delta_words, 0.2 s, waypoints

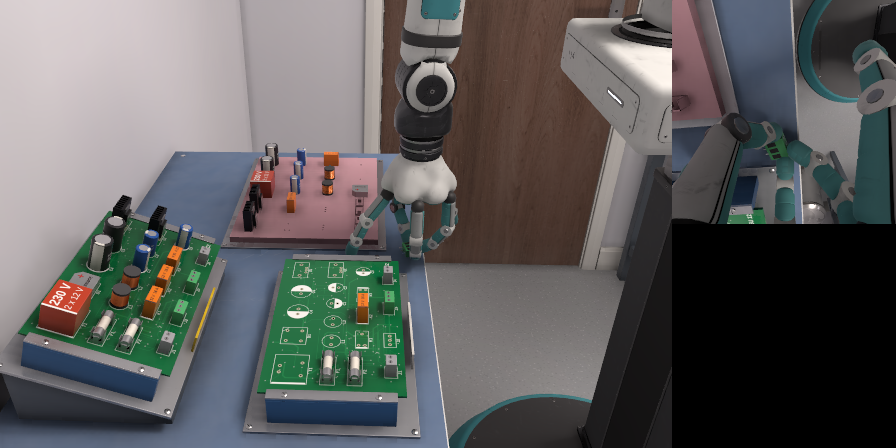R 114 503 791, 0 100 0, 47 0 -88, 15, tips 0 -17 145, 93 -30 143, 7 9 143, -10 16 146, -93 -30 143. Base. Camera 516, -1 51 86, 100 1 0

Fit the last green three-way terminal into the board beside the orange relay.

R left 33 up 12 away 34 cw 10 close 14t500506497i496502502m500500500r504490495l503501502 B500500500
